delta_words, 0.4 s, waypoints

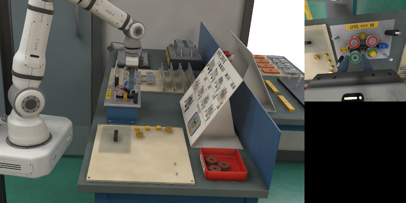R -51 559 1528, 0 100 -1, -3 1 100, 38. Base. Camera 685, 2 38 92, 100 -6 0

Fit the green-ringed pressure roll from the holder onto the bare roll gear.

R down 3 tipaway 0 close 37 B500500500
